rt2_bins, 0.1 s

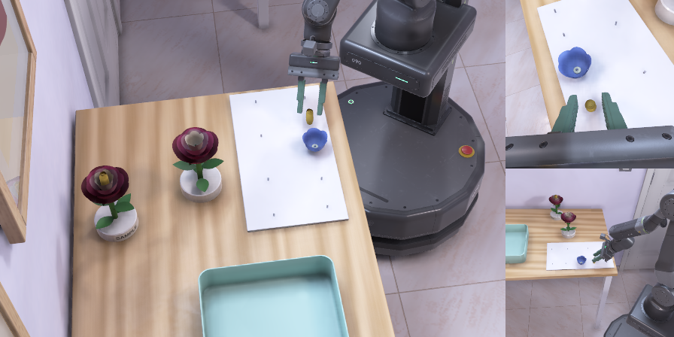R 479 -32 56, 58 24 -78, 39 -92 1, 33. Camera 1585 596 1477, -50 -36 -79, -54 84 -4

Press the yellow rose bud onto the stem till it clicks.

0 128 128 128 128 128 128 238
